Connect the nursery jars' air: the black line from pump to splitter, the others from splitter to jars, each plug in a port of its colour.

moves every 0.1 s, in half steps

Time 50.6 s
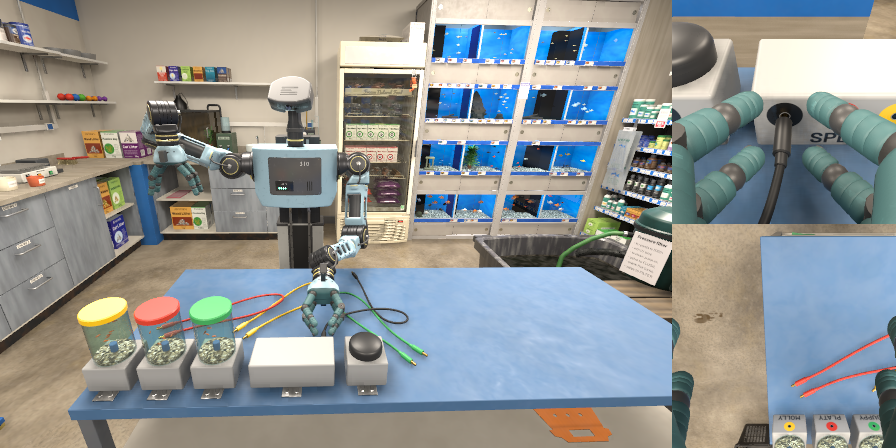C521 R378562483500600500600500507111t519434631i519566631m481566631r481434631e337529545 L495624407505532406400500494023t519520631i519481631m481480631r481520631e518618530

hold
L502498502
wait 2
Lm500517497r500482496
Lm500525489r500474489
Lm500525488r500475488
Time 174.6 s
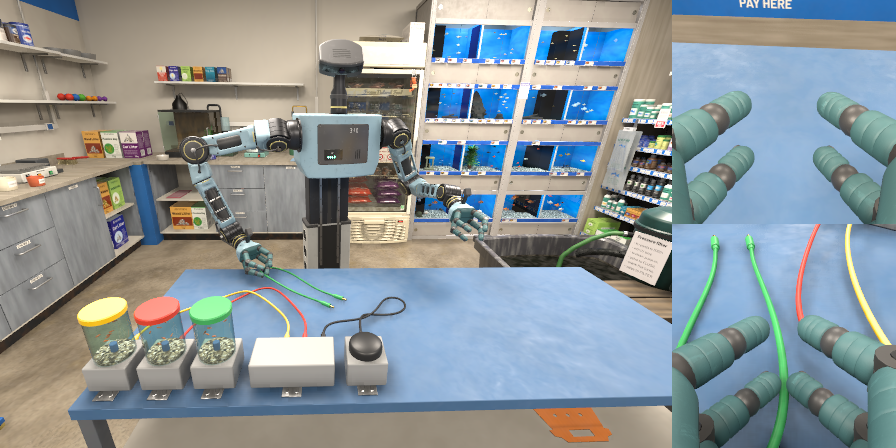C521 R441628481568533434430500428014t519485631i519515631m481509629r481490629e380538521 L609593483512533406401500488035t519526631i519474631m481474631r481526631e583582608

hold
hold
R501500504t500494501i500506500m500510502r500489502
R501498506t500489500i500511500m500521502r500479502
R500492512i500510500m500524502r500477502
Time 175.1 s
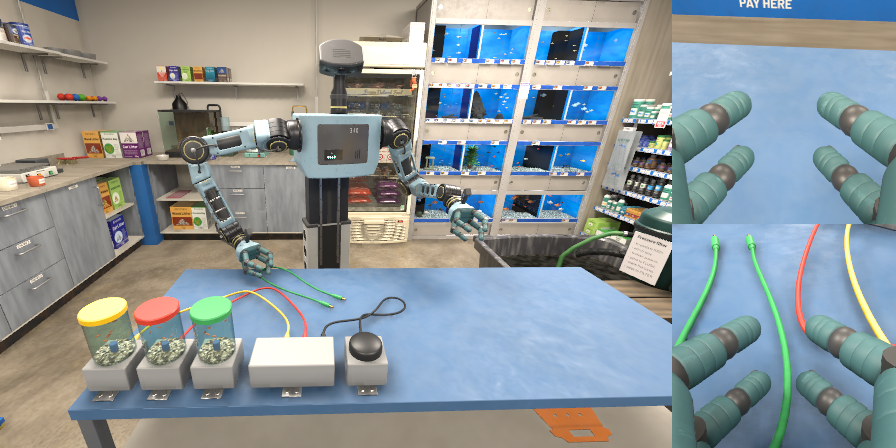C521 R441628481568533434430500428023t519480631i519520631m481515630r481484630e380537521 L609593483512533406401500488035t519526631i519474631m481474631r481526631e583582608

R503482518t500494500m500514501r500487501
R512464525m500503500r500498500
R525446523
R551434507498498500500m500497500
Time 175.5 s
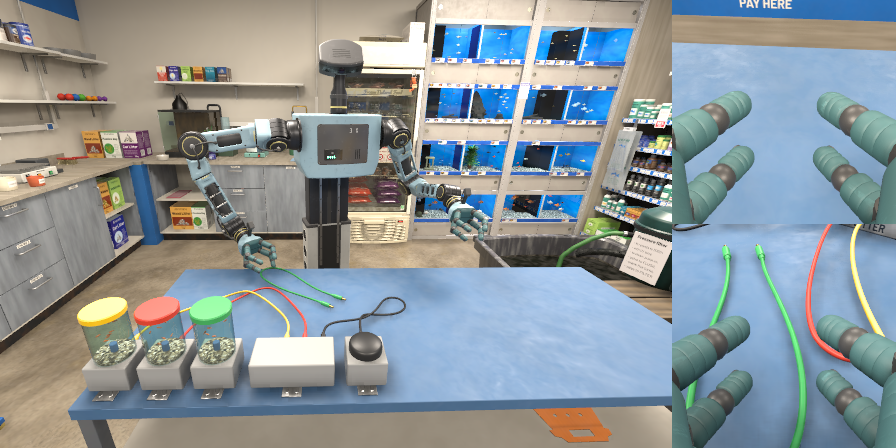C521 R443622485567533434430500429036t519474631i519526631m481528631r481473631e381533517 L609593483512533406401500488035t519526631i519474631m481474631r481526631e583582608

R576432483498496500500
R597438456498492498500r500501500
R606448436500490498500
R608460424500486498500
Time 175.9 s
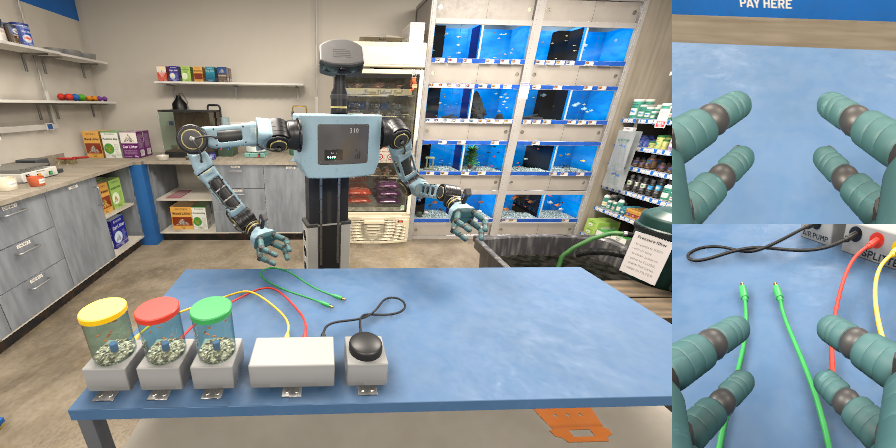C521 R458613478570533436433500426036t519474631i519526631m481526631r481473631e382528512 L609593483512533406401500488035t519526631i519474631m481474631r481526631e582582608

R609470416500486498500
R607480412500486500500
R604486406500486500500
R600494407500486500500
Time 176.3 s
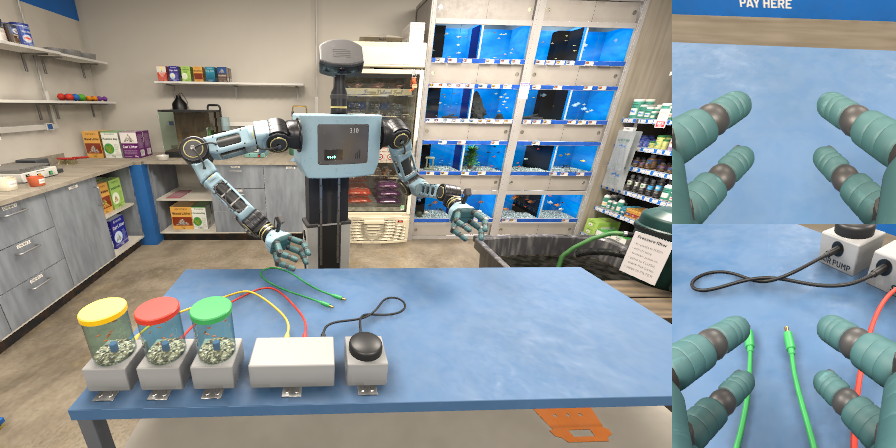C521 R475610464574532442438500421036t519474631i519526631m481526631r481474631e381540519 L609593483512533406401500488035t519526631i519474631m481474631r481526631e583582608

R596502410500486500500
R588508421500486500500
R578514434500488500500e554586470
R560520451500490500500e545544447
